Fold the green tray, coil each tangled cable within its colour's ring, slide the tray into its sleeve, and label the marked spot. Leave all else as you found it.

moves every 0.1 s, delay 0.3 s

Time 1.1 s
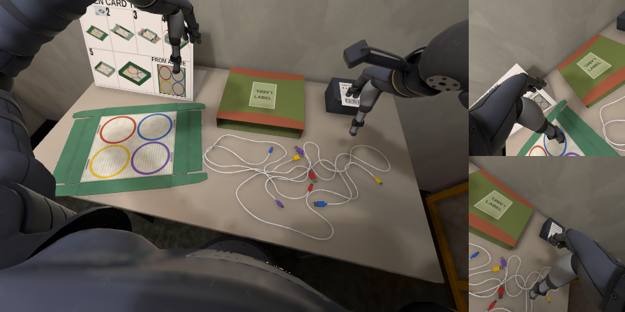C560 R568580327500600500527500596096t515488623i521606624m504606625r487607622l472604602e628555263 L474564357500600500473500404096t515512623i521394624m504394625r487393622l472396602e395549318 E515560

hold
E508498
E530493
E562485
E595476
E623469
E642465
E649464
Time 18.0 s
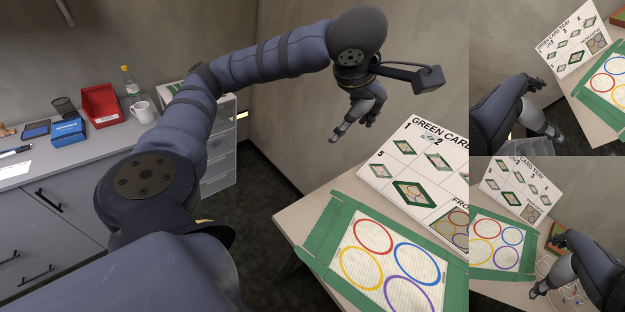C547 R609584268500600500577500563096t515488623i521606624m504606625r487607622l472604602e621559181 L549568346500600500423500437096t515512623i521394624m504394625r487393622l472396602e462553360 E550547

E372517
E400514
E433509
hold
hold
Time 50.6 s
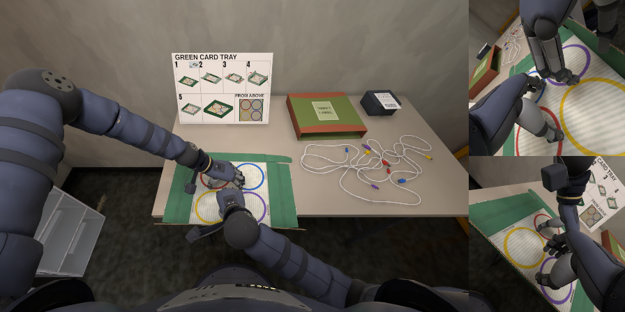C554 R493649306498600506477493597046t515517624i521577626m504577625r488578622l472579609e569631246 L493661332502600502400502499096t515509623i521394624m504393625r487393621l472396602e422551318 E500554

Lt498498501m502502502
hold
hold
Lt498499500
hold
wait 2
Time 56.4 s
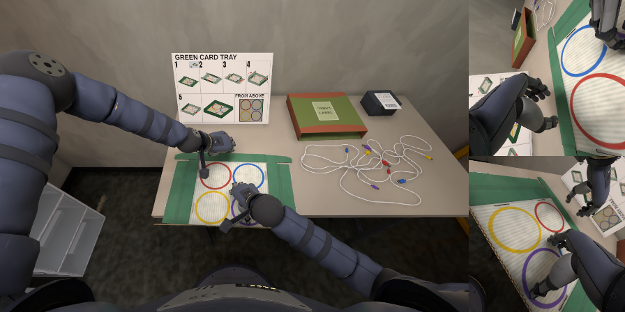C554 R506659312500600500457501590096t515488623i521606624m504607625r487606622l473602604e585626250 L487650363486591538405499468044t515483625i521423625m504423625r488422621l472420609e424544318 E500554

hold
hold
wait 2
Le496503499
Le491508498
Le484515496
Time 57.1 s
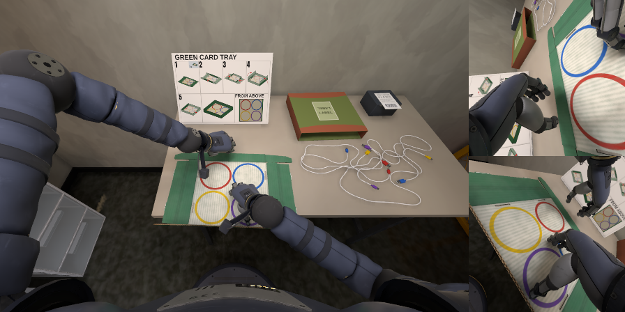C554 R505659312500600500457501590096t515488623i521606624m504607625r487606622l473602604e584626250 L487650363486591538405499468045t515483625i521423625m504423626r488422621l472420609e424544318 E500554

Le483518496
Le485517495
Le484520494
Le482522492
Le483525491
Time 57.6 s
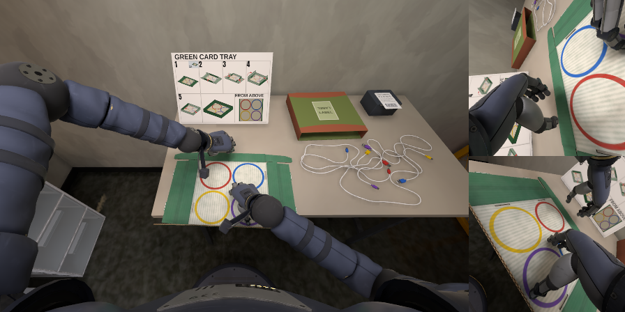C554 R505659312500600500457501590096t515488623i521606624m504607625r487606622l473602604e584626250 L487650363486591538405499468045t515483625i521423625m504423626r488422621l472420609e417550316 E500554

Le485527490
R500501499 Le486529489
L500500500e488531488
Le489533486
Le491532485
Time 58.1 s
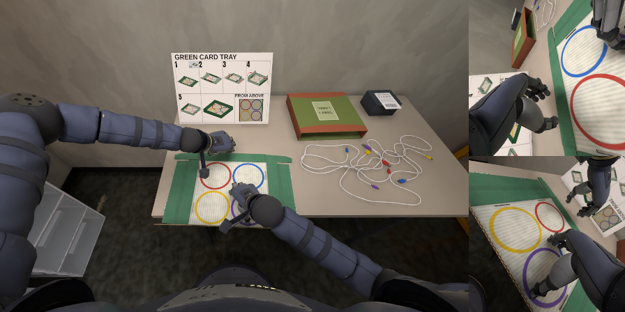C554 R505659312500600500457501590096t515488623i521606624m504607625r487606622l473602604e584626250 L487650363486591538405499468045t515483625i521423625m504423626r488422621l472420609e408564311 E500554

Le494532485
Le496534483
Le499536482
Le500526486
hold
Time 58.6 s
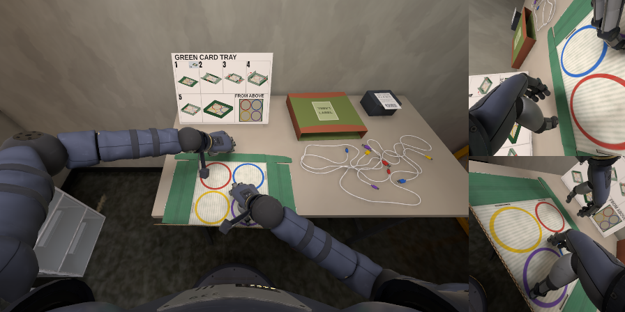C554 R505659311500600500457501590096t515488623i521606624m504607625r487606622l473602604e584626250 L487650363486591538405499468045t515483625i521423625m504423626r488422621l472420609e404577305 E500554

hold
hold
hold
hold
hold
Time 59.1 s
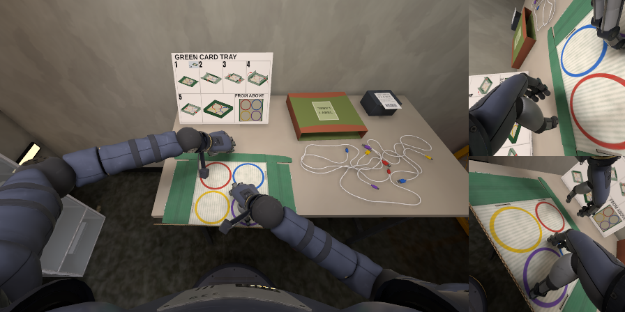C554 R505659311500600500457501590096t515488623i521606624m504607625r487606622l473602604e584626250 L487650363486591538405499468045t515483625i521423625m504423626r488422621l472420609e404587300 E500554

hold
R500501499502500501500 L505500504492488500500
R500502499503500502500 L510500509485477499500
R501503499504500502500 L513499512482472498500
R501503500504500502500 L512500512482470498500
R500504499504500502500 L511500511482470498500
R500504498504500502500 L510501511482471498500
R501503499504500502500 L509505510484474498500
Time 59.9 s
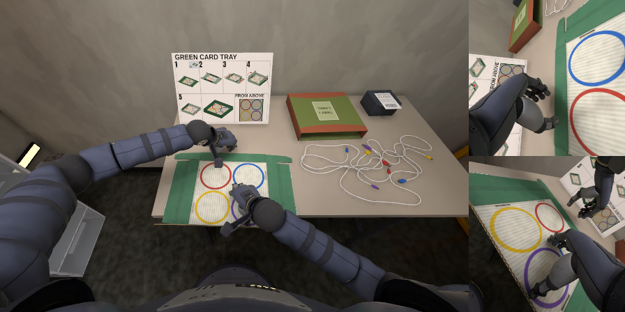C554 R505659311498600503457496590096t515488623i521606624m504607625r487606622l473602604e586626248 L490650366480596517417493445045t515483625i521423625m504423626r488422621l472420609e412589303 E500554

R501504499504500502500 L508511508487478498500
R501505499505500502500t501500500 L505517505492487499500
R500505498504500502500 L501519502
R500505498502500501500 L499513501
R501506499t501502501
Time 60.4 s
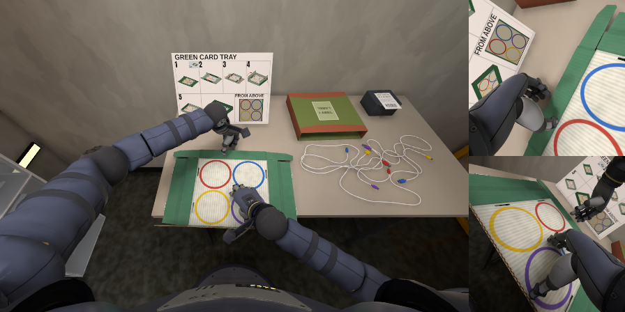C554 R505661311494599512458487590096t515487623i521606624m504606625r487606622l473602604e588626243 L496654370486596475454472416045t515483625i521423625m504423626r488422621l472420609e432590309 E500554

Rt502502501
Rt503502501 L500501500
L500501499
L500501495499500501500
Rt503502501 L500501490497500501500
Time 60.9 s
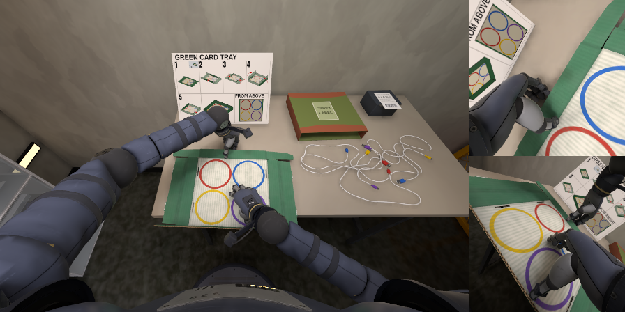C554 R505661311493599513458485589096t514487623i521606624m504607625r487606622l473602604e589626242 L496658370486596474455471416046t515484625i521423625m504423626r488422621l472420609e433592308 E500554

L500501488497500501500e495499500
L500501489497500502500
L500500494
hold
Rt503503501
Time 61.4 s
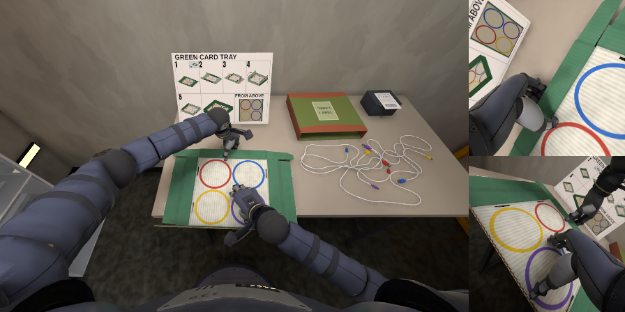C554 R505661311493599513458485589096t514487623i521606624m504607625r487606622l473602604e588626242 L496658366485595471456467417046t514484625i521422625m504423626r488422621l472420609e432591308 E500554

L500501499t501500499
L500500498501500499500i501503500
R500508501497500498500t503504501 L499495491505500497500
R499511502492500495500 L498489483510500495500i501504500
R499513502488501494500m500500501 L498489476512501493500t500500501
R500515502487501494500t501503501 L499491472513502493500i501513501
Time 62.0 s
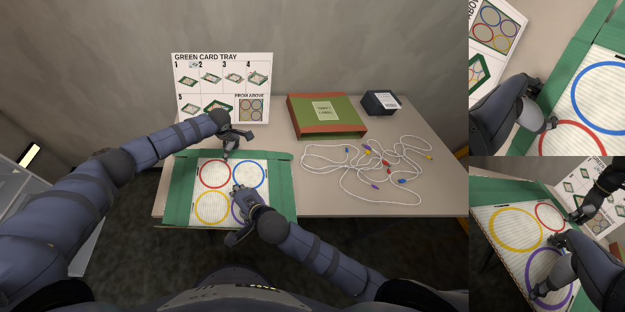C554 R505661311493599513457485589096t515486622i521606624m504607625r487606622l473602604e588626242 L496658365484594471456467416047t515484624i521421625m504423626r488422621l472420609e431591308 E500554

R502515501490500495500t499500500m499503503 L500496472511502494500i501516501
R503514499493500497500t499500500m499504503 L500500475509501494500i500515499
Rt498500500m499505503 L501505478506501495500i501519498m500503499
Rt498500500m499507502 L502508482504501496500i501520498m500503499
L502507488502501498500i501520498m500503499
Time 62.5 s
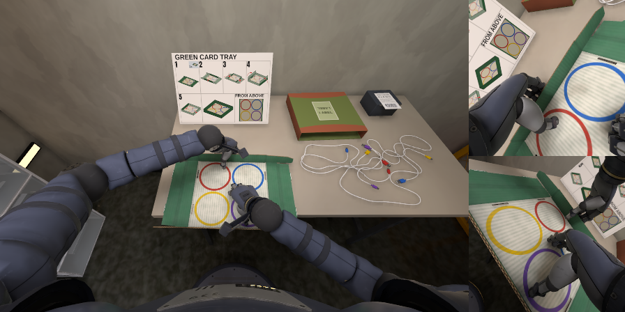C554 R504661312499600502457498590096t517489623i521606624m505603624r487606622l473602603e584627249 L494654354494599491455490412052t515484625i521413626m504420626r488422621l472420609e413597299 E500554

Rt498499499m499508501 Li501520497m500503499
Rm499508501 Li501520497m500501500
Rm499509501
Rt499500499 Li501520497m500499501
Rt499501500m498510500 Li500520496m500499500
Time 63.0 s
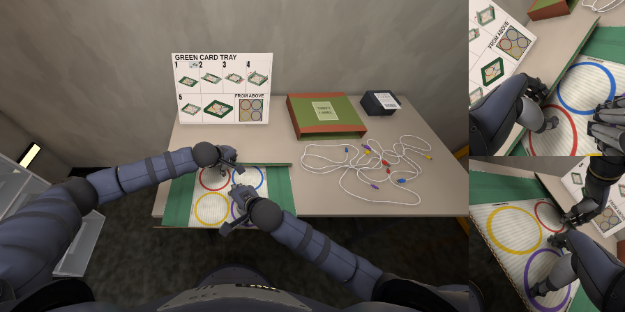C554 R504661312499600503457497590096t516489623i521606624m504603625r487606622l473602603e584627249 L495656350499600498455498411047t515484625i521419626m504424625r488422621l472420609e411600295 E500554

Rt500503500m498510500
Rt500504501m498511500 Li500520496
L499506495
L497508493497500501500i501520496
Rm498511499 L496508493496500502500
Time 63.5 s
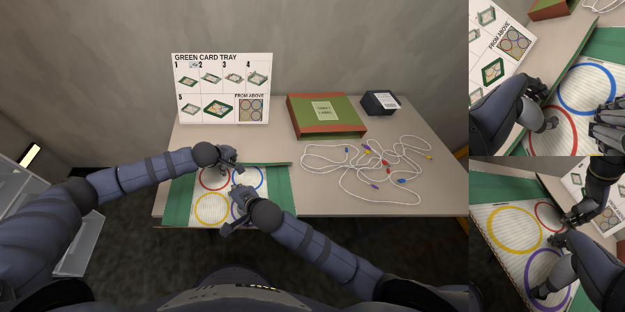C554 R504661312498600503457497590096t515489622i521606624m504604626r487606622l473602603e584627249 L495656350499600499455498411046t515484625i521421625m504423625r488422621l472420609e411600295 E500554

L497508494
Rt501502501m498512499 L498509495497501501500i500523496
Li499524495
Rm498506500
Rm499502500 Li499524495
